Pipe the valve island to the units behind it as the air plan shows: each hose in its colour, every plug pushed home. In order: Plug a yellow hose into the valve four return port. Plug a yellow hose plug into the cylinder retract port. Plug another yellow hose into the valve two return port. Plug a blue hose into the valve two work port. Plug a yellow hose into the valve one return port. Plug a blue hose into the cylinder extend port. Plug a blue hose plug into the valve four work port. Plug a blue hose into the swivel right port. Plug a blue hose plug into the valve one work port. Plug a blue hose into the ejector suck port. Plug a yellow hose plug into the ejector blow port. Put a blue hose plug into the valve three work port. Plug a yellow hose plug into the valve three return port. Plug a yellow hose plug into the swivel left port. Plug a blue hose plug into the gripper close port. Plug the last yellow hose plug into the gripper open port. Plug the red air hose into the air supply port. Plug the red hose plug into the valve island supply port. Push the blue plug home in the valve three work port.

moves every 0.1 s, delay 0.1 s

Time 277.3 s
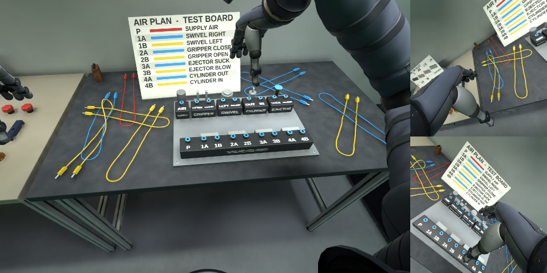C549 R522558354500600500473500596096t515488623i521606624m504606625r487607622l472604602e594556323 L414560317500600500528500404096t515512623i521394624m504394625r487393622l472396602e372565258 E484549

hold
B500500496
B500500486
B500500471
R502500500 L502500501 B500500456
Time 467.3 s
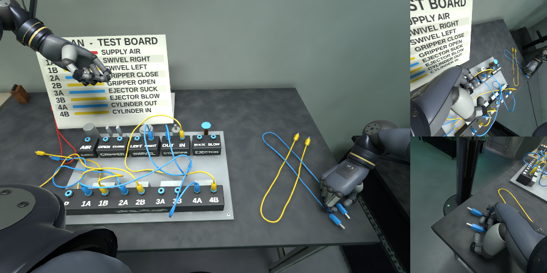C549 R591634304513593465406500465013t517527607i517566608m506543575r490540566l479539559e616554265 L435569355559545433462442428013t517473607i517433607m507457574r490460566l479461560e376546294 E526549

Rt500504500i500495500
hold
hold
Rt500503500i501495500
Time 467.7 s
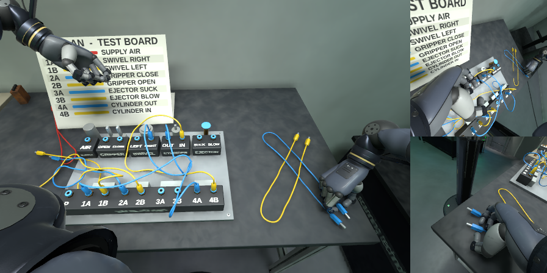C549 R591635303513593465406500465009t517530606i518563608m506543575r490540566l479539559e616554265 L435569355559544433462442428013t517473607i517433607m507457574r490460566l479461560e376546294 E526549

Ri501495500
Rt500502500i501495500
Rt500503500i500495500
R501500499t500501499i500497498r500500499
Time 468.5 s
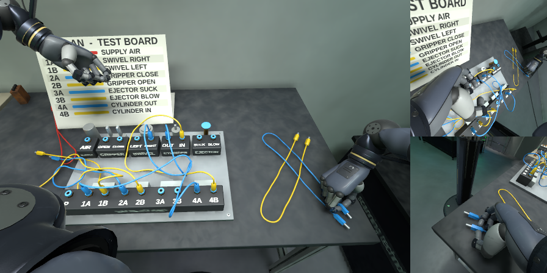C549 R591634303513593465406500465001t517534606i519556607m506544572r490540564l478539558e616553265 L435569355559544433462442428013t517473607i517433607m507457574r490460566l479461560e376546294 E526549

R497481501503500501500t502512494i501489494m500500497r500500497l501501498
R495473502504500501500t501508496i500492496m500500497r500500497l501501498
R494464503505500502500m500500497r500500497l500500498
R490455505507500503500m500500497l500500498
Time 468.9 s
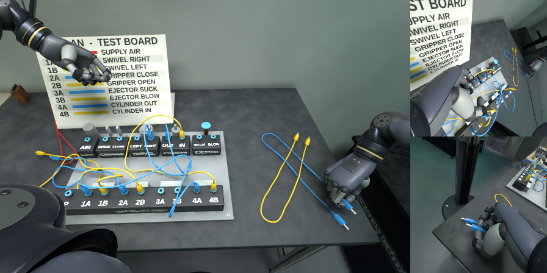C549 R590625304512594468406501465001t517534606i519556608m506544569r490540561l479540555e618548262 L435569355559544433462442428013t517473607i517433607m507457574r490460566l479461560e376546294 E526549

R485449508510500504500i502491495m500500497r500501497l500500498
R477450514515499506500i502492495m500500497l500501498
R469456520520499508500i502491495e503479489
R463465526524500510500t501510495i502490494m500501498r500501499l500501499
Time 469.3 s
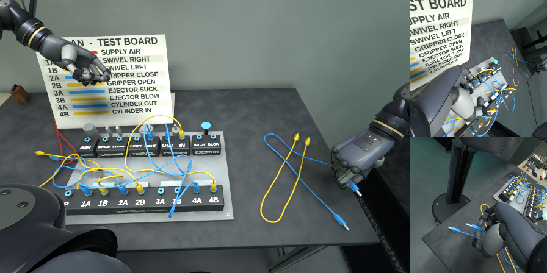C549 R583605309507599484406500465001t517534606i519556608m507544565r490540558l479540552e621538256 L435569355559544433462442428013t517473607i517433607m507457574r490460566l479461560e376546294 E526549

R460472529526500510500t501512493i502488492l500501499
R457479530527499511500t502514492i502486491m500501499r499501499
R455483530527499511500t502516491i502485490r499501499
R453487530526499511500t502517490i504483489r499502499
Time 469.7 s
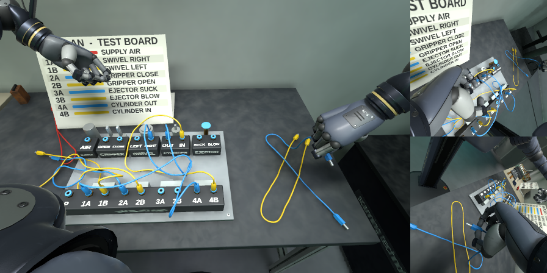C549 R565592322492597521407500464001t517535606i519556608m506545563r490541557l478542551e622534253 L435569355559544433462442428013t517473607i517433607m507457574r490460566l479461560e376546294 E526549

R451489529526500511500
R450493527525500510500
R448495526524499510500
R446498524523499509500
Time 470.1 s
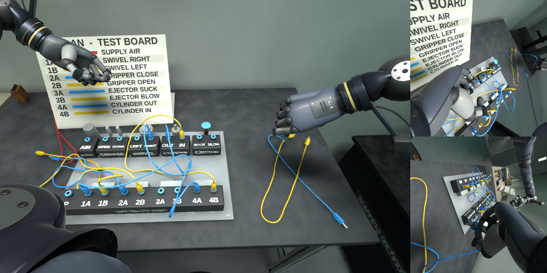C549 R544586336479581555407500463001t518535606i519556608m507545563r490543556l478542551e620538257 L435569355559545433462442428013t517473607i517433607m507457574r490460566l479461560e376546294 E526549

R444501523522500509500
R443504521520500509500
R444508520519499508500
R446515520518499507500
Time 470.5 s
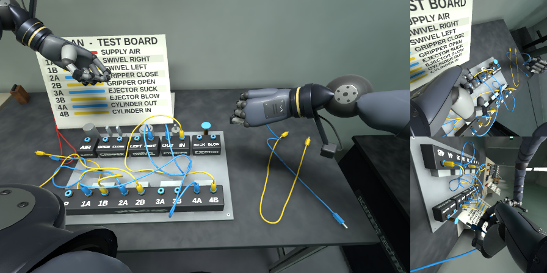C549 R520585346469557576407500463001t518535606i518556608m507545563r490543556l478542551e613544267 L435569355559545433462442428013t517473607i517433607m507457574r490460566l479461560e376546294 E526549

R450523519517500507500
R462531515513500505500
R475537510508500503500
R486536506504500502500
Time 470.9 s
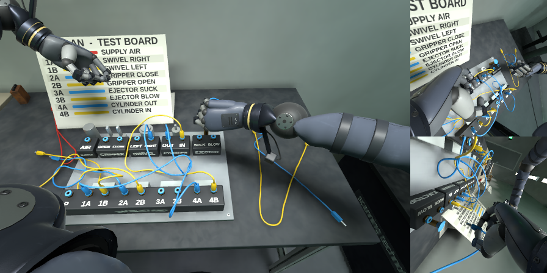C549 R499593355464535587407500462001t518535606i518556608m507545563r490543556l478542551e602557278 L435569355559545433462442428013t517473607i517433607m507457574r490460566l479461560e376546293 E526549

R492531503502500501500t501515492i504485489
R496523502t500513493i503486490
R497515501t500509495i502490493m500501499r500501499l500501499
R498507500t500507496i502492494
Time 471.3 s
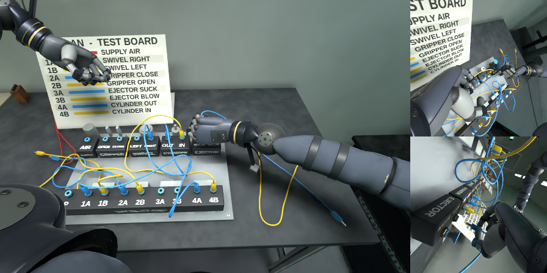C549 R495605357464531588407500462001t518535606i518556608m507545563r490543556l478542551e596573278 L435569355559545433462442428013t517473607i517433607m507457574r490460566l479461560e376546294 E526549

hold
Rl501499500
hold
hold
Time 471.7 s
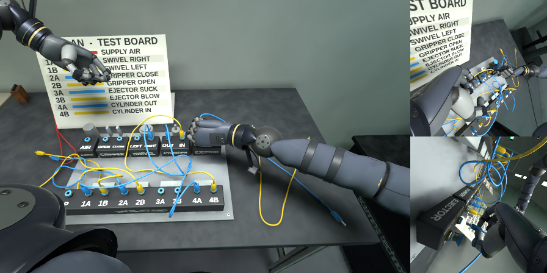C549 R494607357464531588407500462001t518535606i519556608m506546562r490544555l478542550e596575278 L435569355559544433462442428013t517473607i517433607m507457574r490460566l479461560e376546294 E526549

R500504501501500500500
R500507501
R500507501
R500505500
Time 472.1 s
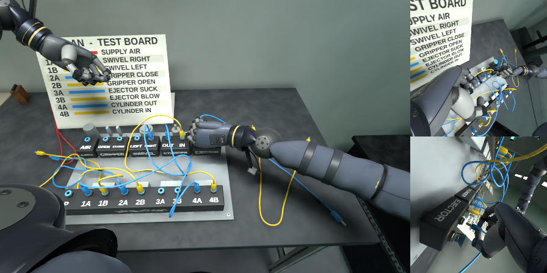C549 R494609357464530588407500462001t518535606i519556608m506546562r490544555l478542550e595578277 L435569355559544433462442428013t517473607i517433607m507457574r490460566l479461560e376546294 E526549

R500505499
R500506499t499507497m500499501r500499501l500500501
R501504499
R501503498499500499500i502490494
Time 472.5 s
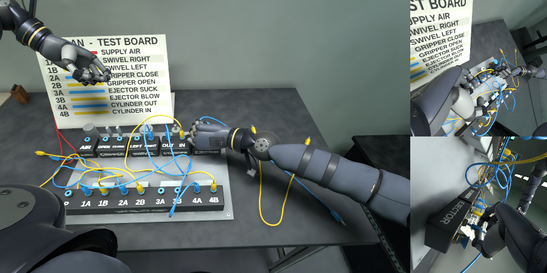C549 R494611357464530588407500462001t517535606i519557608m506546562r490543555l478542550e595580277 L435569355559544433462442428013t517473607i517433607m507457574r490460566l479461560e376546294 E526549

R501504498496500498500t501509496i502488493
R501505500493500497500t501511494i501487491
R502506500492500496500t502513493i501485490
R502507500492500496500t503515492i502484489
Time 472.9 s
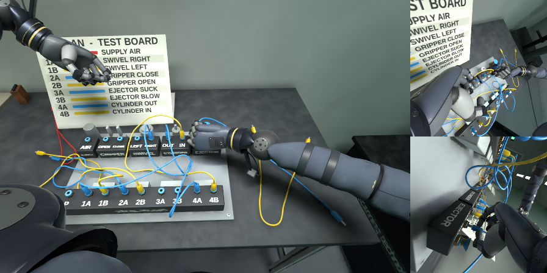C549 R494612357465535587407500462001t515535606i520557608m507545563r490543556l478542551e595576278 L435569355559544433462442428013t517473607i517433607m507457574r490460566l479461560e376546294 E526549

R503509500492500497500t504517490i502482487
R503511500493500497500
R503512500
R503512500
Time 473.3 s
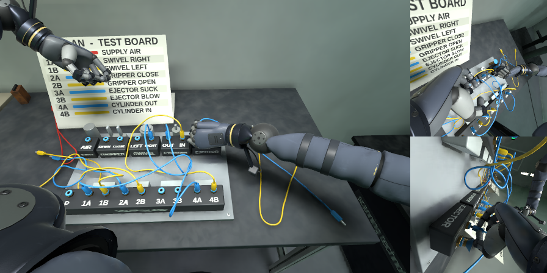C549 R494614357466545583407500462001t514535606i518557608m507545563r490543556l478542551e593570282 L435569355559545433462442428013t517473607i517433607m507457574r490460566l479461560e376546294 E526549

hold
R502511501
hold
hold
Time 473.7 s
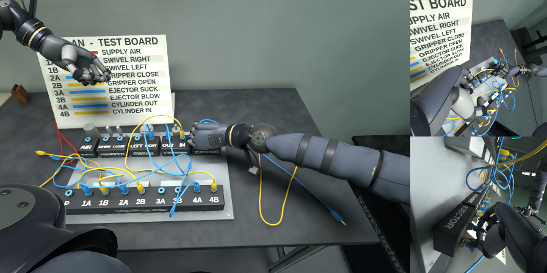C549 R494615357466546582407501462001t514535606i518557608m507545563r490543556l478542551e593570282 L435569355559545433462442428013t517473607i517433607m507457574r490460566l479461560e376546294 E526549

hold
R502503501
R502500501
R502498501
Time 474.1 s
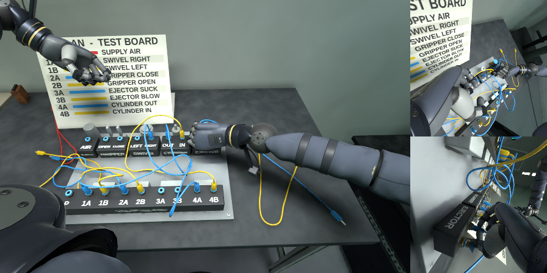C549 R494615357466546582408501462001t514535606i518557608m507545563r490543556l478542551e593570282 L435569355559545433462442428013t517473607i517433607m507457574r490460566l479461560e376546294 E526549

R502496501
hold
hold
R501500499
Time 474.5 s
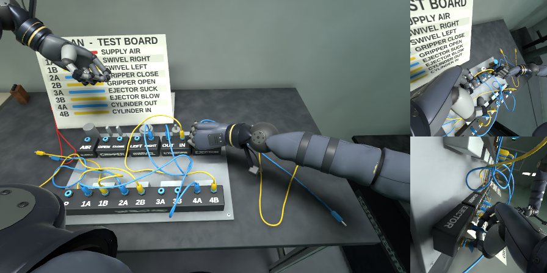C549 R494615356466546582408501462001t515535606i518557608m507545563r490543556l478542551e593569281 L435569355559544433462442428013t517473607i517433607m507457574r490460566l479461560e376546293 E526549

hold
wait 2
R500500500500500500500
hold
hold
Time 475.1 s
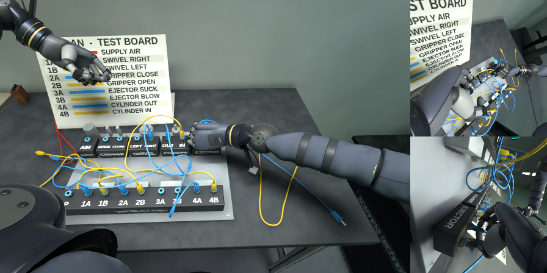C549 R494615357467546582408501462001t514535606i518557608m507545563r490543556l478542551e593569281 L435569355559544433462442428013t517473607i517433607m507457574r490460566l479461560e376546294 E526549

hold
Rt506516492i504483488 L501500500
Rt503508496i502491495 L505497502
R501499499t500499500i500499500 L511494505
R504493494499500500500t500498500i500502500 L517488509
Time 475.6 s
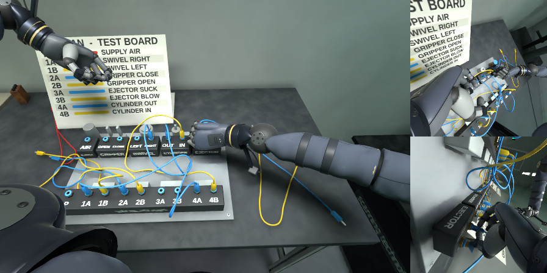C549 R494615357467546582407501462001t515534606i519557608m507545563r490543556l478542551e593569282 L436568356559545433462442428013t517473607i517433607m507457574r490460566l479461560e376546294 E526549

R507486489t499497501i499503500 L522483511
R509477484t500496500i500504499 L525479512
R509468481t501493501i499508500m500499504r500498502l500499501 L525480511
R506456487499501501500t502496500i499507499m500498507r500499504l500500503 L522489510
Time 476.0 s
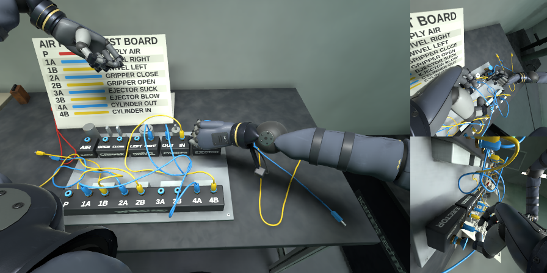C549 R497607351467546582407500462007t514530607i518561608m507545563r490543556l478542551e597560281 L446561361559545433462442428013t517473607i517433607m507457574r490460566l479461560e381551303 E526549

R502447495497502504500m500498507l501499504 L518500508
R501443502493507511500t502500499m500500506r500499506l502497504 L511506505
R502445507489511518500m500501505l501498505 L506508503
R503455510487514522500r500499505
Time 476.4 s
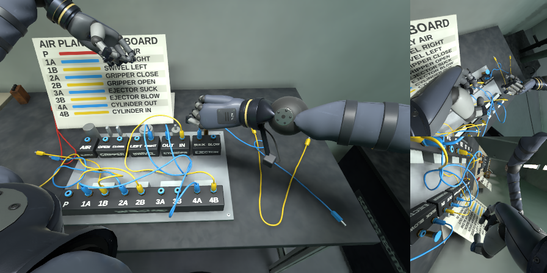C549 R499585350467549581406487470013t517527606i517567607m507543571r490541562l479539556e600541278 L452561364559545433462442428013t517473607i517433607m507457574r490460566l479461560e385555310 E526549

R505466511486515523500r500500502l500500503
R506478512486515523500r500500502 L500500500
R507489512486515523500
R509497513486516522500e502509500
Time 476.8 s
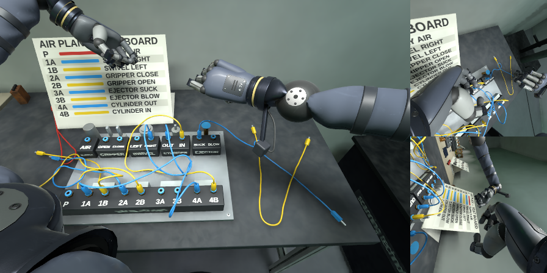C549 R501572355467554577412452497013t517527606i517567607m507544574r490540566l479539559e602538276 L452561364559545433462442428013t517473607i517433607m507457574r490460566l479461560e385555310 E526549

R511499513487516522500e502508500
R512501513487516522500
R513503512487517522500
R515505513487517522500
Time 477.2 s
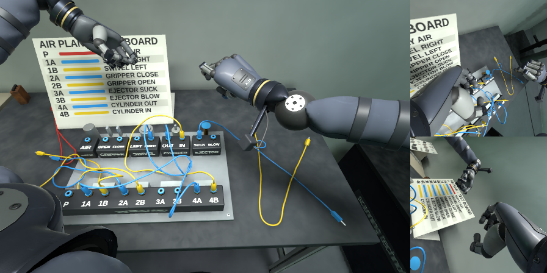C549 R505572360466559573436429528013t517527606i517567607m507544574r490540566l479539560e603542276 L452562364559544433462442428013t517473607i517433607m507457574r490460566l479461560e385555310 E526549

R516507513487517522500
R518509513487518521500e501514500
R518510512487518521500e498513502
R518511511487519520500
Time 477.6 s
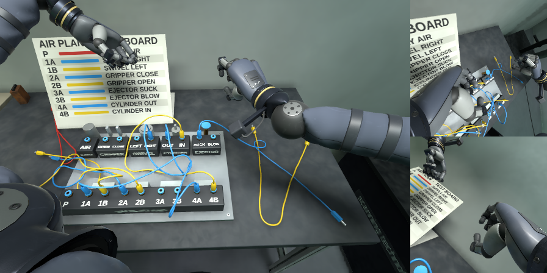C549 R512575366465562570471422556013t517527606i517567607m507544574r490540566l479539560e604549276 L452561364559545433462442428013t517473607i517433607m507457574r490460566l479461560e385555310 E526549

R519514510487519520500
R520517508488520520500
R521517507488521519500e495519502
R521518506487521519500e495514502
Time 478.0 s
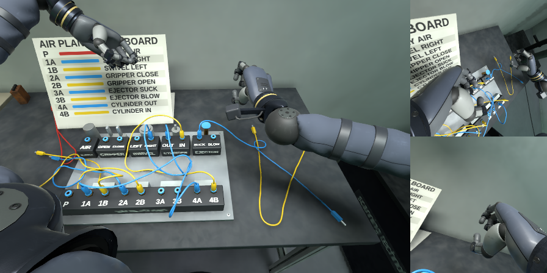C549 R521582370465565568513432572013t517527606i517567607m507544574r490540566l479539560e603558277 L452561364559545433462442428013t517473607i517433607m507457574r490460566l479461560e385555310 E526549

R521520505488521518500e493515503
R521523503488522517500e493518502
R521524501487522517500e492518502
R521525499487523516500e492516502
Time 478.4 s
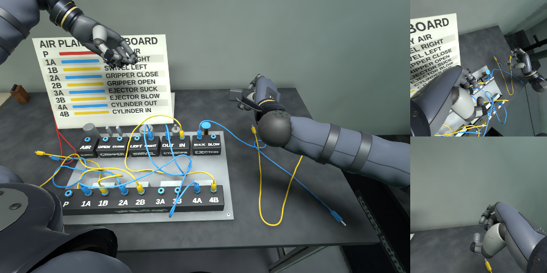C549 R530592371468569566553455572013t517527606i517567607m507544574r490540566l479539560e600565278 L452562364559544433462442428013t517473607i517433607m507457574r490460566l479461560e385555310 E526549

R521526497487523514500e490516503
R519527495487524513500e488515504
R519528493487524512500
R517528492487522510500
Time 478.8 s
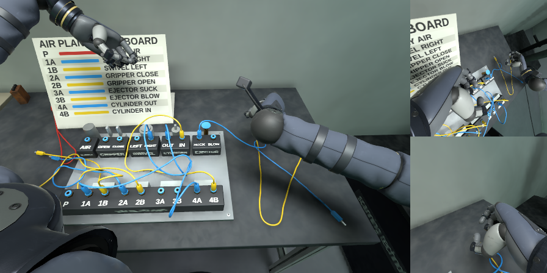C549 R539603370475575562582483554013t517527606i517567607m507544574r490540566l479539560e596572279 L452561364559545433462442428013t517473607i517433607m507457574r490460566l479461560e385555310 E526549

R515528492489519509500
R510528494492513506500
R506527497496507503500e494511499
R502522498498503501500e497506499
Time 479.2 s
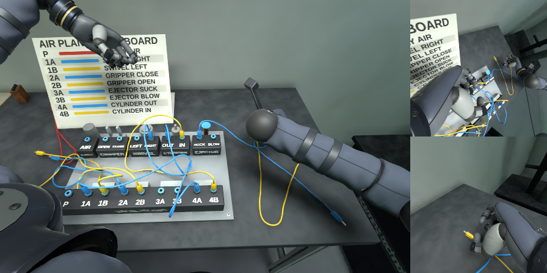C549 R545616367480581556594499534013t517527606i517567607m507544574r490540566l479539560e592579279 L452561364559545433462442428013t517473607i517433607m507457574r490460566l479461560e385555310 E526549

R500515499
R500507500
hold
hold
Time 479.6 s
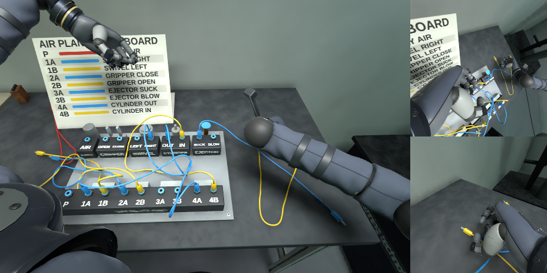C549 R545621366481581555595500533013t517527606i517567607m507544574r490540566l479539560e591581279 L452561364559544433462442428013t517473607i517433607m507457574r490460566l479461560e385555310 E526549

R499504504
R498509510
R497513514
R497515516
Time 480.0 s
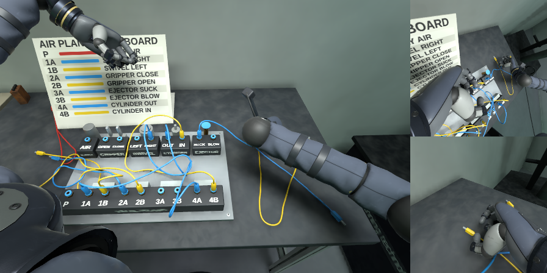C549 R545624369481581555595500533013t517527606i517567607m507544574r490540566l479539560e589582279 L452561364559545433462442428013t517473607i517433607m507457574r490460566l479461560e385555310 E526549

R497516513
R498515509
R499514505
R500512502
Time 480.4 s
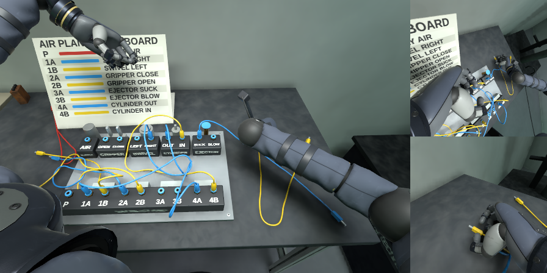C549 R544631374481581555594500533013t517527606i517567607m507544574r490540566l479539560e584584281 L452561364559545433462442428013t517473607i517433607m507457574r490460566l479461560e385555310 E526549

R500510500
R500507499
R500504499
R500504500
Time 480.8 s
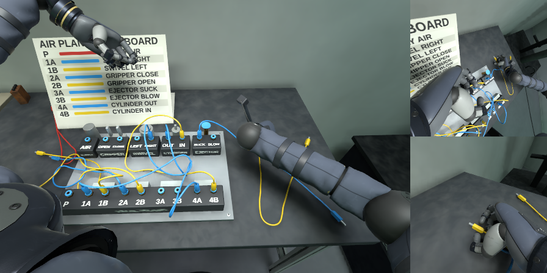C549 R544634375481581555594500533013t517527606i517567607m507544574r490540566l479539559e582586281 L452561364559545433462442428013t517473607i517433607m507457574r490460566l479461560e385555310 E526549

Rl500501500
hold
R500503500501500501500t500504500i500496500
R500504500t500505500
Ri500495500
Ri500495500l500500501
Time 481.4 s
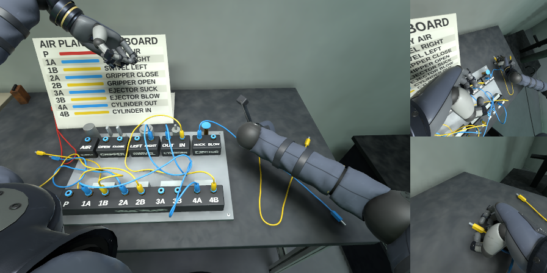C549 R544634375481581555594500533009t517530606i518564608m507544574r490540566l479539559e582586281 L452561364559545433462442428013t517473607i517433607m507457574r490460566l479461560e385555310 E526549

Rt500501500i500495500
Rt500501500i500495500
Rt500503500i500495500
Rt500499500i500499500
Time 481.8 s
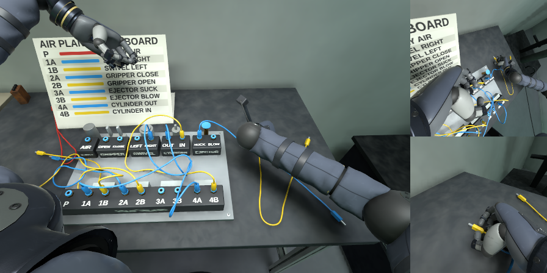C549 R544634375481581555594500533004t517532606i518559608m507544574r490540566l479539559e582586281 L452561364559545433462442428013t517473607i517433607m507457574r490460566l479461560e385555310 E526549

Rt501507497i501493496m500500499r500500498l499500499
Rt502514492i503486491m500500497r500500497l500500497
Rt503519490i504483489
R500504500m500500497r500500497l501500497
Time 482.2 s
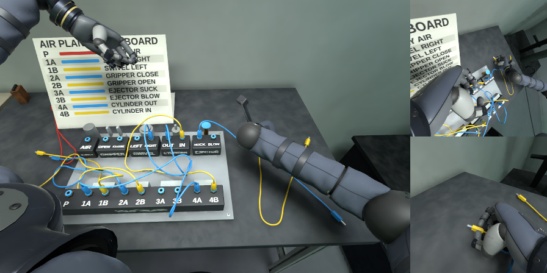C549 R544634375481581555594500533002t517533606i518557608m507544573r490540565l479539558e582586281 L452561364559545433462442428013t517473607i517433607m507457574r490460566l479461560e385555310 E526549

Rm500500497r500500497
Rt502519489i504482489m500500497l500500498
Rm500500497r500500497l500500498
hold
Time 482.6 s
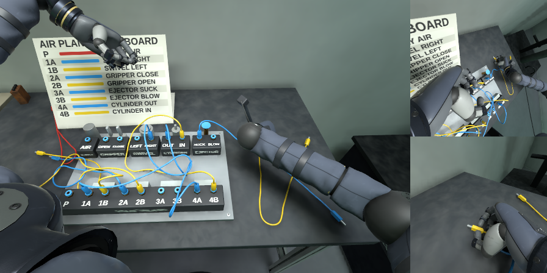C549 R544634375481581555594500533001t518534607i518557608m507544568r490540561l479540555e582586281 L452561364559545433462442428013t517473607i517433607m507457574r490460566l479461560e385555310 E526549

Ri504482488m500500497r500501497l500501498
hold
Rm500500497r500501498l500501498
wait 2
Rm500501499r499501499l500501499
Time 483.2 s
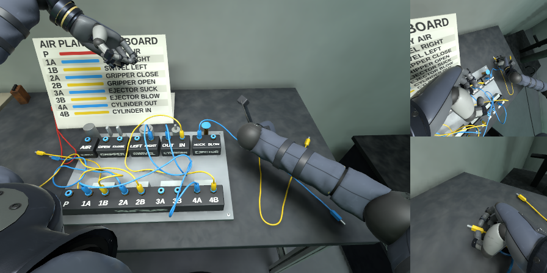C549 R544634375481581556594500533001t517534607i518557608m507544564r490541557l479541552e582587281 L452561364559545433462442428013t517473607i517433607m507457574r490460566l479461560e385555310 E526549

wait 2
R500502500r500501499e500498501
R500500500e501496502
R500496500
R500491499
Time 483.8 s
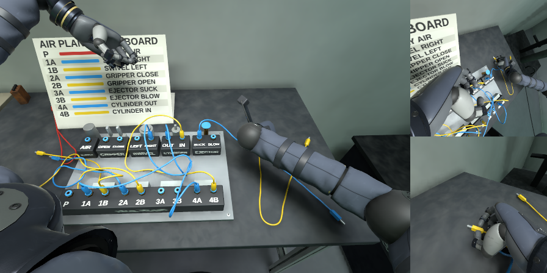C549 R544634375481581556594500533002t517534607i518557608m507545563r490542556l478542551e582586281 L452561364559545433462442428013t517473607i517433607m507457574r490460566l479461560e385555310 E526549

R500484500t503517490i504484489m500500499r500501499
R500478500t502512494i502488493
R500470500500499499500t502510495i502490494
R499461501502497498500i501491495e508481504
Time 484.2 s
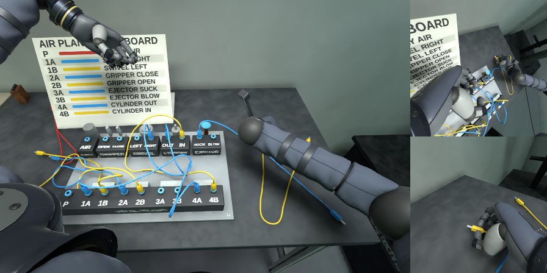C549 R544627375481581556594500533001t517534607i519556608m507545562r490543556l478542551e584583281 L452561364559544433462442428013t517473607i517433607m507457574r490460566l479461560e385555310 E526549

R495451503505492494500e510474505
R493445505507486490500e512471504
R490445506510481487500e514472502
R488450507512479485500e515474499
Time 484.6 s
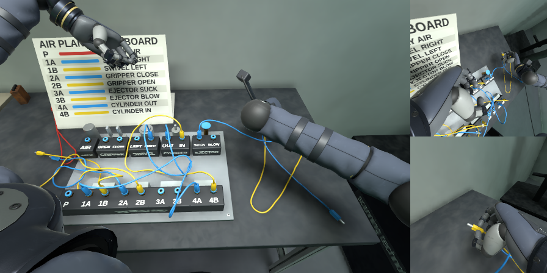C549 R542608376481579558590490543001t517534607i518556609m507545562r490543555l478542551e588573283 L452562364559544433462442428013t517473607i517433607m507457574r490460566l479461560e385555310 E526549

R486462506512478483500e513478498
R485472504512478482500e513482496
R485480502511478481500t501510495i502490494m500500501e511486496
R485483501511479481500t501509495e510486496
